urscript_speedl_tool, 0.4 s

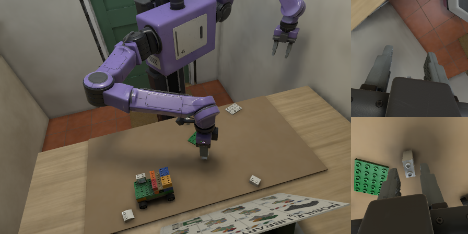R 43 680 485, 0 100 0, -19 0 -98, 32. L 449 579 943, 0 100 0, -85 0 53, 48. Base. Camera 754, -7 71 70, 100 10 0

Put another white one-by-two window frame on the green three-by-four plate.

speedl(in_tool([0.001, -0.001, 0.001, -0.02, 0.00, 0.00]), a=5) # right
rq_move(168) # right
speedl(in_tool([0.000, 0.000, 0.000, 0.00, 0.00, 0.00]), a=5) # left
rq_move(123) # left
set_base([0.000, 0.000, 0.000])
